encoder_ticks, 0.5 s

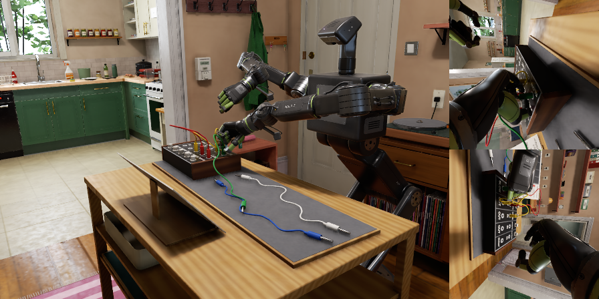R joints 138 60 -123 138 55 -70 29, 450 -253 194, 47 -54 -70, 77 64 3, 13, tips 18 27 106, 17 67 108, 6 44 74, -10 40 67, -21 39 59. L joints 98 21 -105 96 59 -24 -13, 552 -83 88, 69 -15 -70, 14 99 -7, 8, tips 18 -30 107, 19 -63 108, 6 -43 68, -10 -40 62, -21 -39 56. Torso joints 337. Base. Camera 1174 1041 450, -47 -84 -27, -87 50 -3
3620,2736,650,3616,2668,1249,2380,13,18,27,106,17,67,108,6,44,74,-10,40,67,-21,39,59,3161,2292,854,3144,2722,1775,1904,8,18,-30,107,19,-63,108,6,-43,68,-10,-40,62,-21,-39,56,337,0,0,2048

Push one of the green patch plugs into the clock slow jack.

3621,2737,650,3619,2669,1247,2381,13,18,27,106,17,67,108,6,44,74,-10,40,67,-21,39,58,3192,2328,897,3235,2703,1699,1972,13,17,-27,106,18,-67,108,6,-43,75,-10,-40,66,-22,-39,60,337,0,0,2048
